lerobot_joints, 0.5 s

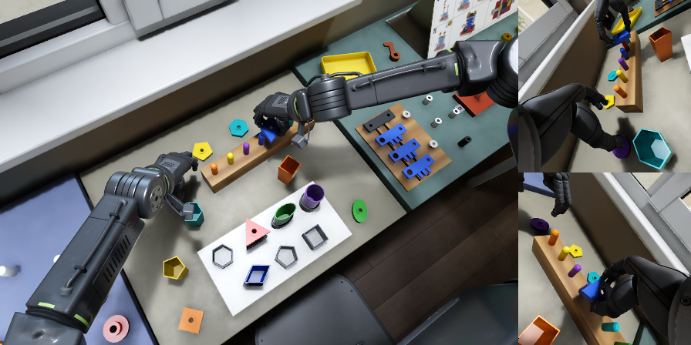R joints 102 33 -116 99 65 -44 57, 579 -78 892, 0 -1 -100, 91 41 0, 36, tips 13 16 104, 20 64 105, 6 64 105, -9 36 47, -18 35 43. L joints 103 43 -122 93 104 -30 -7, 573 149 876, -1 -1 -100, -65 76 0, 58, tips 13 -4 105, 20 -74 105, 6 -74 105, -8 -34 55, -18 -33 50. Torso joints 664. Base. Camera 300 172 1535, 29 -24 -93, -54 -84 5
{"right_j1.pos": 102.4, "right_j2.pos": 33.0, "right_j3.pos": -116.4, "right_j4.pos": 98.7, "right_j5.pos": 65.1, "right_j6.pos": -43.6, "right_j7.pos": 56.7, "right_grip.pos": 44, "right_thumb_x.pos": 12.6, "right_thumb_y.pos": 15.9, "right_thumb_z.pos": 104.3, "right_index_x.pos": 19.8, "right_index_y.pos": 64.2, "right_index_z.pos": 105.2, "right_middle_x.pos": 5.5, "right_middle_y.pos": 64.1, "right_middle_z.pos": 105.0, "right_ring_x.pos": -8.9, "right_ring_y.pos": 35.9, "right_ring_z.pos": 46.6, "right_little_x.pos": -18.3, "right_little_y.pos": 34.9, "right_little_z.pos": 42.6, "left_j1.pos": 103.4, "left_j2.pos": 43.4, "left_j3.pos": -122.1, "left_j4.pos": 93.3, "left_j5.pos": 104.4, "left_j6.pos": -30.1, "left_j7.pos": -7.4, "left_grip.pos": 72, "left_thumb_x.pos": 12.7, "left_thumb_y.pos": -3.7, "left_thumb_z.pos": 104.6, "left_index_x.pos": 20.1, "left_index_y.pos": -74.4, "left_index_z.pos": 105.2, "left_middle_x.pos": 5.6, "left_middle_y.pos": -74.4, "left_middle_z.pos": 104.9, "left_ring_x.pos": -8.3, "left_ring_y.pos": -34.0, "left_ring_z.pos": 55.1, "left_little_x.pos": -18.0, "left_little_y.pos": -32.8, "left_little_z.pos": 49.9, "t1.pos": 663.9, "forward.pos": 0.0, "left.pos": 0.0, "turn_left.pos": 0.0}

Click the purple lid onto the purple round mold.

{"right_j1.pos": 104.0, "right_j2.pos": 33.5, "right_j3.pos": -116.7, "right_j4.pos": 103.9, "right_j5.pos": 79.8, "right_j6.pos": -34.7, "right_j7.pos": 28.3, "right_grip.pos": 26, "right_thumb_x.pos": 15.0, "right_thumb_y.pos": 41.9, "right_thumb_z.pos": 96.4, "right_index_x.pos": 18.1, "right_index_y.pos": 51.0, "right_index_z.pos": 102.3, "right_middle_x.pos": 4.9, "right_middle_y.pos": 51.2, "right_middle_z.pos": 101.1, "right_ring_x.pos": -9.1, "right_ring_y.pos": 36.1, "right_ring_z.pos": 46.3, "right_little_x.pos": -17.9, "right_little_y.pos": 34.9, "right_little_z.pos": 43.3, "left_j1.pos": 92.0, "left_j2.pos": 42.1, "left_j3.pos": -120.2, "left_j4.pos": 81.7, "left_j5.pos": 106.2, "left_j6.pos": -25.3, "left_j7.pos": -15.2, "left_grip.pos": 72, "left_thumb_x.pos": 12.9, "left_thumb_y.pos": -4.0, "left_thumb_z.pos": 104.5, "left_index_x.pos": 20.1, "left_index_y.pos": -74.6, "left_index_z.pos": 105.2, "left_middle_x.pos": 5.6, "left_middle_y.pos": -74.6, "left_middle_z.pos": 105.0, "left_ring_x.pos": -8.4, "left_ring_y.pos": -34.0, "left_ring_z.pos": 55.2, "left_little_x.pos": -17.8, "left_little_y.pos": -32.8, "left_little_z.pos": 50.0, "t1.pos": 664.4, "forward.pos": 0.0, "left.pos": 0.0, "turn_left.pos": 0.0}
